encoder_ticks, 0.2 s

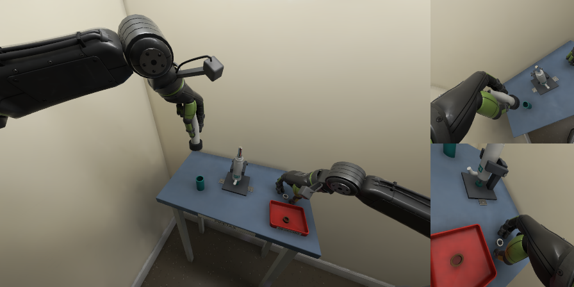R joints -41 77 37 131 64 -59 27, 372 -359 15, 0 0 -100, 98 17 0, 32, tips 15 23 124, 24 71 125, 6 71 125, -10 40 66, -21 39 59. L joints 120 17 -86 91 92 -76 48, 468 -47 285, 0 0 -100, -86 51 0, 17, tips 16 -30 124, 23 -62 126, 7 -61 125, -10 -43 56, -22 -42 50. Torso joints 298. Base. Camera 107 -23 485, 80 -19 -57, -23 -97 0
1586,2925,2464,3538,2771,1376,2352,32,15,23,124,24,71,125,6,71,125,-10,40,66,-21,39,59,3413,2247,1070,3083,3099,1183,2592,17,16,-30,124,23,-62,126,7,-61,125,-10,-43,56,-22,-42,50,298,0,0,2048

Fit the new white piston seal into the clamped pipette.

1586,2924,2465,3537,2774,1377,2345,23,15,28,124,24,66,125,6,66,125,-10,40,66,-21,39,59,3413,2247,1070,3083,3099,1183,2592,1,19,-56,115,20,-44,120,6,-50,120,-10,-43,56,-21,-42,50,298,0,0,2048
